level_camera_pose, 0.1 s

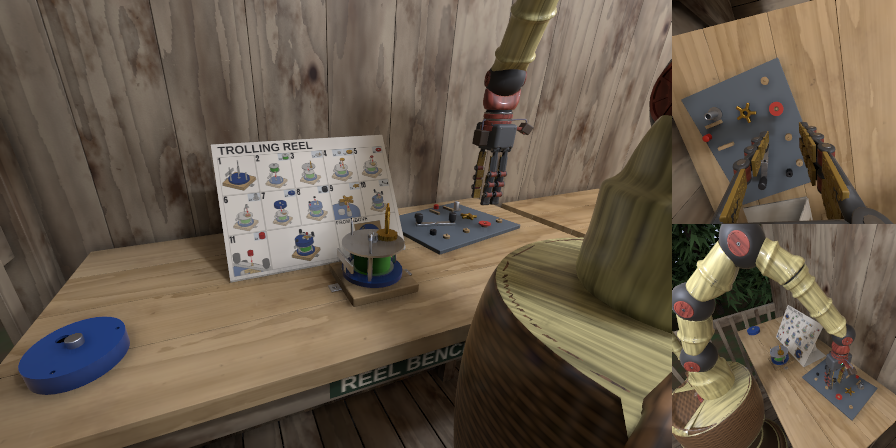R 387 245 798, -2 100 0, 17 0 -99, 49. Camera 361, -1 38 93, 100 1 0
R597561449498600500517500401049

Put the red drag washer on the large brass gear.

R603566454499600501517501401049
